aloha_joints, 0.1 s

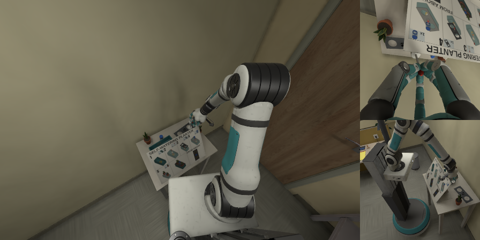R joints 9 24 118 39 37 -120, 554 23 305, 16 36 -92, 14 91 38, 11, tips 0 -10 146, 12 -3 144, 9 12 145, -9 12 146, -12 -4 145. Torso joints 862. Base. Camera 18 178 1003, 63 -7 -77, -11 -99 0
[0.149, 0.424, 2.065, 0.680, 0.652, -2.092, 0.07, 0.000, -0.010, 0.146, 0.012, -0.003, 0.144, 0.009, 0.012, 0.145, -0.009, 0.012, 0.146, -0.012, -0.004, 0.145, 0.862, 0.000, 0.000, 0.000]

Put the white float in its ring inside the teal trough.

[0.037, 0.482, 2.012, 0.615, 0.673, -2.048, 0.00, 0.000, -0.005, 0.143, 0.009, -0.003, 0.143, 0.005, 0.009, 0.143, -0.005, 0.007, 0.143, -0.009, -0.003, 0.143, 0.862, 0.000, 0.000, 0.000]
